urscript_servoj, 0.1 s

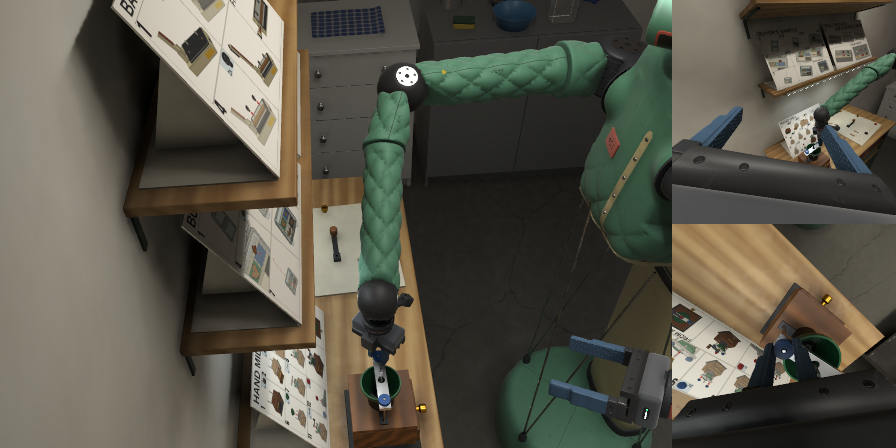R joints 96 -1 -116 81 101 -65 31, 744 250 203, 0 0 -100, -74 68 0, 25. L joints 2 54 54 122 104 -75 145, 528 610 683, 82 -55 -16, -57 -74 -35, 110. Torso joints 889. Base. Camera 862 1073 1495, -4 -70 -72, -99 10 -5
servoj([1.6821, -0.0219, -2.0300, 1.4195, 1.7586, -1.1291, 0.5461]) # right
rq_move(198) # right
servoj([0.0274, 0.9474, 0.9477, 2.1375, 1.8231, -1.3030, 2.5262]) # left
rq_move(0) # left
set_torso([0.889])
set_base([0.000, 0.000, 0.0000])

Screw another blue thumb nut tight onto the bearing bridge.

servoj([1.7031, -0.0333, -2.0601, 1.4193, 1.7910, -1.1041, 1.0000]) # right
rq_move(254) # right
servoj([0.0267, 0.9460, 0.9474, 2.1376, 1.8227, -1.3030, 2.5248]) # left
set_torso([0.890])
set_base([0.000, 0.000, 0.0005])
